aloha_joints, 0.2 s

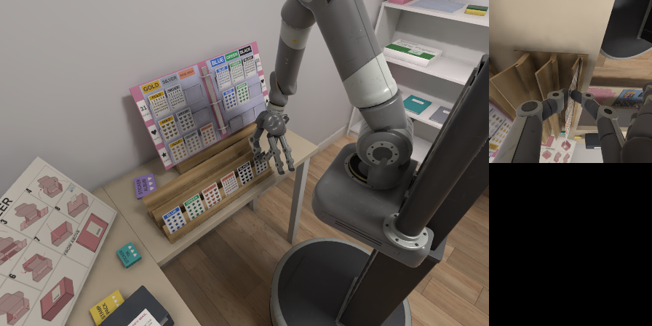R joints -12 27 -34 134 46 51 108, 439 -24 852, 8 37 -93, -98 21 0, 0, tips 0 -12 176, 30 124 157, 0 10 179, -30 125 157. Torso joints 729. Base. Camera 8 639 1558, 44 -58 -68, -81 -59 -3
[-0.207, 0.477, -0.593, 2.336, 0.798, 0.895, 1.882, 0.00, 0.000, -0.012, 0.176, 0.030, 0.124, 0.157, 0.000, 0.010, 0.179, -0.030, 0.125, 0.157, 0.729, 0.000, 0.000, 0.000]

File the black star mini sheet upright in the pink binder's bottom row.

[-0.238, 0.426, -0.628, 2.328, 0.719, 0.924, 1.947, 0.00, 0.000, -0.008, 0.174, 0.030, 0.118, 0.162, 0.000, 0.004, 0.176, -0.030, 0.118, 0.162, 0.730, 0.000, 0.000, 0.000]
